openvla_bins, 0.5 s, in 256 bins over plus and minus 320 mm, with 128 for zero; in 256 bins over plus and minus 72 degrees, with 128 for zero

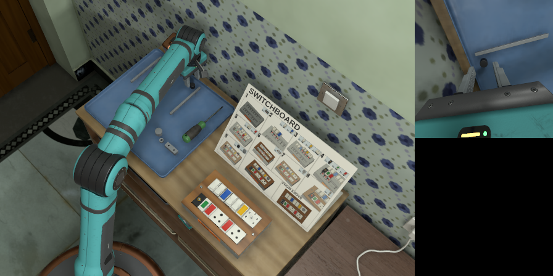R -56 -216 1760, 0 47 88, -71 62 -33, 40. Camera 1500, 0 -47 -88

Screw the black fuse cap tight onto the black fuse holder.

128 132 135 128 128 128 72
